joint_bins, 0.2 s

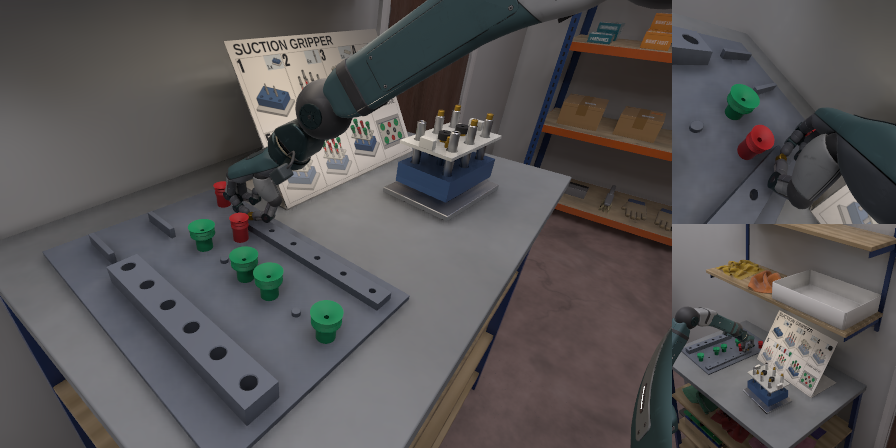R joints -16 39 89 13 0, 699 204 18, 5 1 -100, 96 28 5, 1, tips 18 34 106, 19 57 108, 7 43 69. Torso joints 480. Base. Camera 224 507 365, 57 -62 -54, -71 -70 5

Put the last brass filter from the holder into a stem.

128 124 129 131 128 0 128 128 128 128 128 128 128 128 127 128 128 128 128
